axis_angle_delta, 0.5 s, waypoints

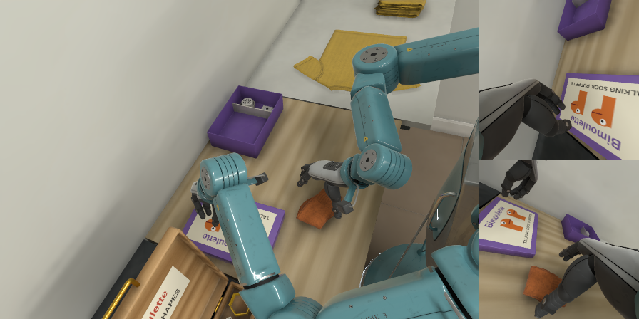R 391 110 867, 5 13 -99, 92 -39 0, 96, tips 15 -12 123, 21 105 124, 4 106 125. L 591 275 882, -7 32 -94, -92 35 18, 23, tips 15 -28 124, 21 -66 125, 4 -66 125. Base. Camera 259 490 1544, 42 -46 -78, -85 -51 -16

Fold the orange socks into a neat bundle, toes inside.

right position: -0.1 0.0 0.0; rotation: 0.19 -0.02 0.98 0.4; gripper: 9.5; thumb: 0.0 0.0 0.0; index: 0.0 0.0 0.0; middle: 0.0 0.0 0.0
left position: 0.0 0.0 0.1; gripper: 2.3; thumb: 0.0 0.0 0.0; index: 0.0 0.0 0.0; middle: -0.1 0.0 0.1
base: 0.5 -0.9 1.4
